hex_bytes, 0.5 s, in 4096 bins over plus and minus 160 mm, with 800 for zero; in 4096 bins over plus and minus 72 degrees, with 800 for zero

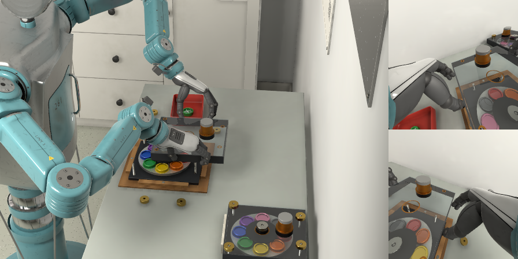R -25 1045 1385, 10 91 40, 97 -1 -23, 63, tips 10 10 124, 20 88 125, 6 87 125. L -4 1046 1581, 1 91 -41, -100 1 -1, 67, tips 9 -7 124, 21 -89 125, 6 -89 125. Base. Camera 1150, 0 57 82, 100 1 0

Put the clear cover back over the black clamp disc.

6E952B8E28018008114B07FB7E5808800800800800800800773ACA91E8047FC8104C0800800800800800800800800800800800800
